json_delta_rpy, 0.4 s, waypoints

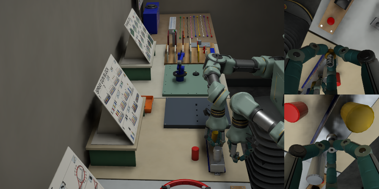R 417 159 70, 0 0 -100, -100 9 0, 8, tips 0 -12 146, 10 5 146, -11 6 146. L 375 358 142, 0 0 -100, 58 82 0, 15, tips 0 13 147, 14 -7 146, -15 -8 146. Base. Camera 693 1539 1037, 2 -89 -46, -100 0 -5

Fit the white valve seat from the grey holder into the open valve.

{"right": {"position": {"x": -0.1, "y": -1.6, "z": -8.4}, "grip": 0.00, "thumb": {"thumb_x": 0.0, "thumb_y": 8.0, "thumb_z": -3.8}, "index": {"index_x": -11.0, "index_y": -4.0, "index_z": -6.0}, "middle": {"middle_x": 10.0, "middle_y": -7.0, "middle_z": -7.0}}, "left": {"position": {"x": 0.1, "y": -0.2, "z": 0.2}, "grip": 0.00, "thumb": {"thumb_x": -1.0, "thumb_y": -7.9, "thumb_z": -3.2}, "index": {"index_x": -11.0, "index_y": 5.0, "index_z": -5.0}, "middle": {"middle_x": 11.0, "middle_y": 6.0, "middle_z": -5.0}}, "base": {"forward": -0.2, "left": 0.1, "turn_left": 0.0}}
